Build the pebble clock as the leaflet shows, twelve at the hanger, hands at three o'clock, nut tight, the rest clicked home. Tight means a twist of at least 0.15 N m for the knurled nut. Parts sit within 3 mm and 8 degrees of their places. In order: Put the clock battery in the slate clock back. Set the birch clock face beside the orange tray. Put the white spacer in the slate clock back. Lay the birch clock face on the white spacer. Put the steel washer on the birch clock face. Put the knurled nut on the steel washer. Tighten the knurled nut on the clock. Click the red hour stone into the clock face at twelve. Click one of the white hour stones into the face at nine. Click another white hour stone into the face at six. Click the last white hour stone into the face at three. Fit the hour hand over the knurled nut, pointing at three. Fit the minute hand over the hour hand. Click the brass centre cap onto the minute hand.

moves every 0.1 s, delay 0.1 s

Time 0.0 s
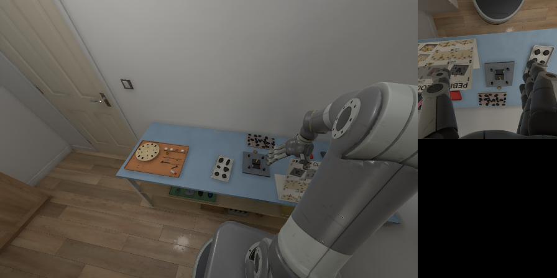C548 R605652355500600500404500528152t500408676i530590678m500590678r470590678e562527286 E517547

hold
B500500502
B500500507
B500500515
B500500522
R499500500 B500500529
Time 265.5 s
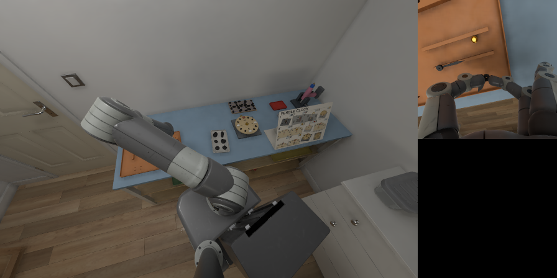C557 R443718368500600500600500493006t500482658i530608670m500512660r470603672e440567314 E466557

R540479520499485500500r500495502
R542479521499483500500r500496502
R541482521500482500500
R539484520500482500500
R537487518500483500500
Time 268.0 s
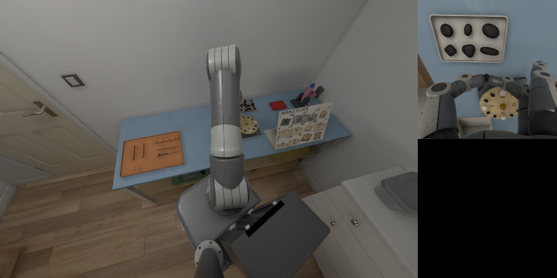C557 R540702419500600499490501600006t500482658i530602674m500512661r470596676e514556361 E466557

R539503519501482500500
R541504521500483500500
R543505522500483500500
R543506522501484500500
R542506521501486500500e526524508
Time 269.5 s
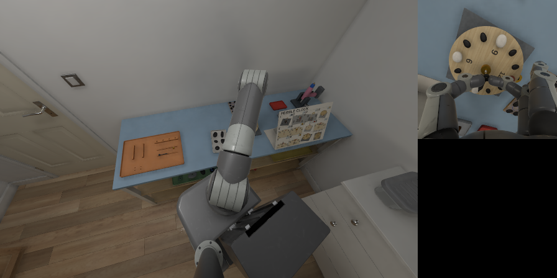C557 R580710439500600500442500581006t500483658i530602674m500512661r470596676e544579370 E466557

hold
R500501499499499500500
R500503500
R500504500500500500500
R500505500
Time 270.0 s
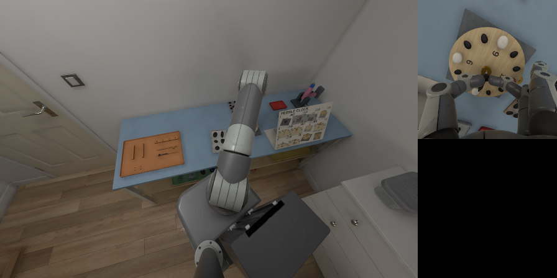C557 R580711438500600499441501581006t500483658i530602674m500512661r470596676e544580370 E466557

R500507499
R500507500
R500506500
R500505500
R500504500
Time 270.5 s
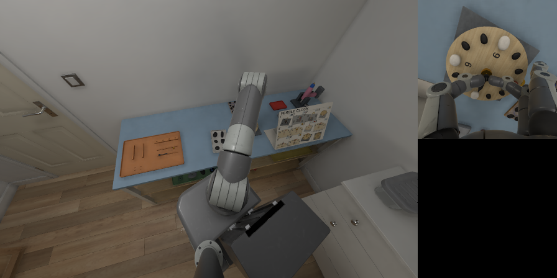C557 R580715438500600500441500581006t500483658i530602674m500512661r470596676e545582371 E466557

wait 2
Rt500507496m500489494
Rt500510494m500485491
R500501500i500506496
R500502500t500511494m500484491r500499500
R500503500
R500505500
R500506500
R500507500
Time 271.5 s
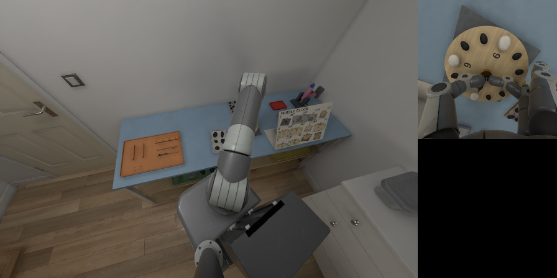C557 R580715439500600500441500581006t500483658i530603673m500512660r470595676e545583371 E466557

R500508500
R500509500
R499510500
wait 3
R500506500
R500504500
R500502500
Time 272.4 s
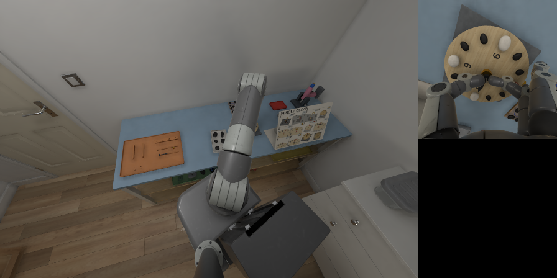C557 R580716439501600500441500581006t500482658i530603673m500512660r470595676e545583372 E466557

R500500500
hold
hold
Rt500508496i500504498m500487493
Rt500503499i500501499m500495498
Rt500499500i500499500m500501500
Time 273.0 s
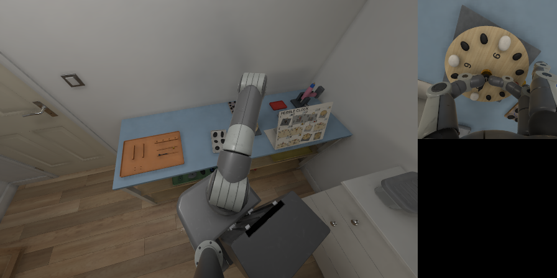C557 R580715438500600500441500581006t500483658i530605672m500512661r470595676e545583371 E466557

Rt500498500m500502500
Rt500496500i500500501m500504500
Rt500495500i500501500m500505500
Rt500494500i500511493m500508500r500514492
Rt500497500i500514490r500517491
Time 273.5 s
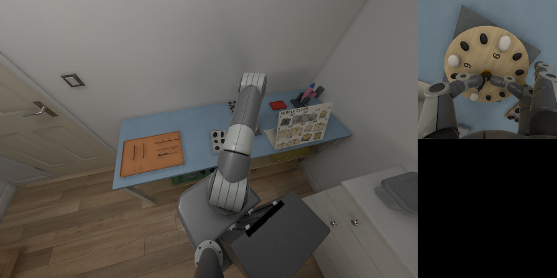C557 R580716438500600500441500581013t500479658i530604673m500515661r470595676e545583371 E466557

Ri500508494r500517490
Ri500512490r500514490
Ri500511491r500513490
Ri500511491
Rr500506496
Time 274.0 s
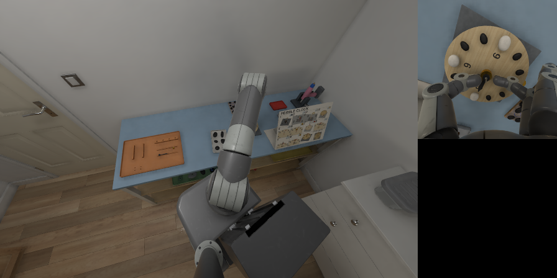C557 R580716438500600500441500581022t500476658i530617664m500521661r470620660e545583371 E466557

Rr500503498
R499498499i500505496
R496490498i500505496
R491482497i500503497
R478480492500501500500
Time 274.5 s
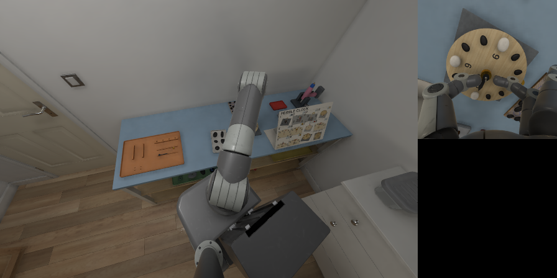C557 R579714438500600500441500581022t500476658i530624658m500521661r470625657e544581370 E466557

R465483486500502500500i500501499
R456488483500503500500i500503497
R453491481500503500500
R452493480499503501500
R451494481499504501500
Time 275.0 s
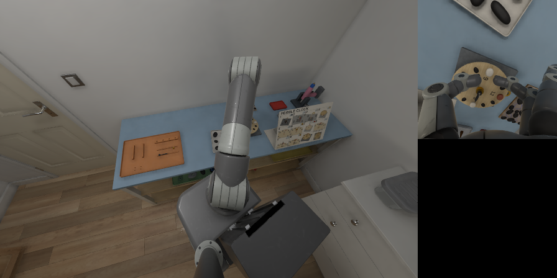C557 R560706430501600501444499583022t500476658i530622659m500521661r470625657e533566366 E466557

R451495481500504500500
R451496481500504500500
R452498480500504501500
R452499480500504501500
R451499481500505500500e467490490
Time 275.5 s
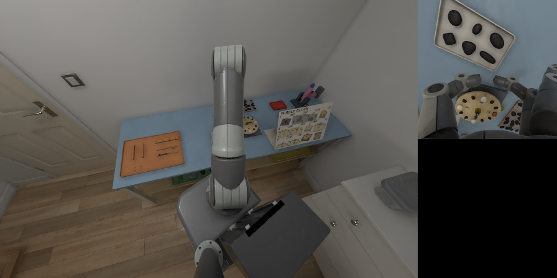C557 R533703419500600501451499587022t500476658i530622659m500521661r470625657e518556360 E466557

R451500481500505500500e466492490
R451500480500505501500
R452500480500505501500
R452500481500505500500
R451500481500505500500
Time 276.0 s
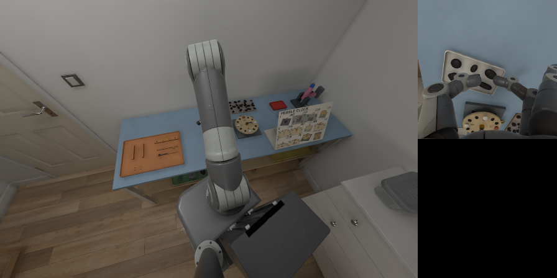C557 R503703407499600502461498592022t500476658i530622659m500521661r470625657e500551354 E466557

R451500481500505500500
R452500480500505501500
R452500480500505501500
R451500480500505500500
R451500480500505500500
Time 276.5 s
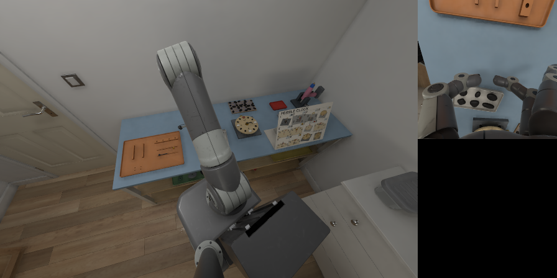C557 R476703396499600503471497596022t500476658i530622659m500521661r470625657e483549345 E466557

R452501481501505500500
R452502481501504500500
R452504481500504501500
R452506481500504501500
R452508481501504500500
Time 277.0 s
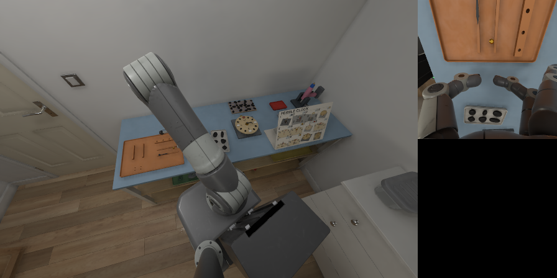C557 R449704385499600504480496598022t500476658i530622659m500521661r470625657e466551334 E466557

R452512480501504500500e467516478
R453513481500504500500e469518480
R456513483500503501500e473518482
R460513484501502501500e477517484
R466513486501502500500e481517487
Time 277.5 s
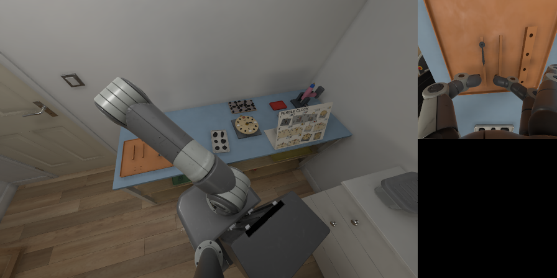C557 R423711375500600504488496599022t500476658i530622659m500521661r470625657e449560322 E466557

R472512488e485515490
R481512492e489513494
R489511496500500501500e493510498
R495506498
hold
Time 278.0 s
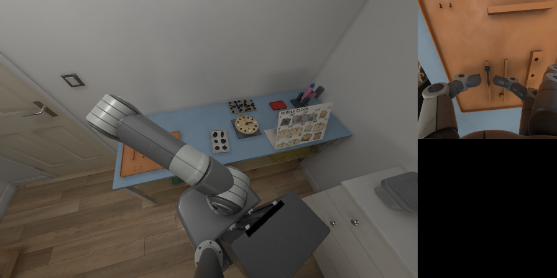C557 R412718370500600505489495599022t500476658i530622659m500521661r470625657e441568317 E466557

hold
hold
R501505501
R501511502
R500514502
